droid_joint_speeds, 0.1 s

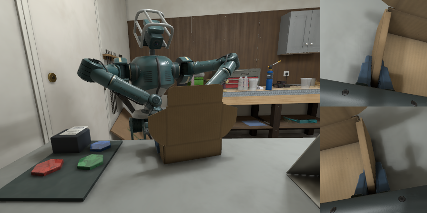R joints 94 28 -122 107 -128 61 -79, 494 -115 25, 47 -3 -88, -9 -100 -1, 9. L joints 98 29 -126 106 -127 52 -89, 507 115 33, 47 -6 -88, -9 -100 1, 10. Torso joints 427. Base. Camera 1067 -289 331, -93 29 -20, 31 95 -4

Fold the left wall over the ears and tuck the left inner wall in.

[0.00, 0.01, 0.00, 0.02, -0.01, 0.01, 0.01, 0.94, -0.11, -0.11, -0.04, -0.05, -0.29, 0.08, 0.14, 0.93, 0.000, 0.000, 0.000, 0.00]
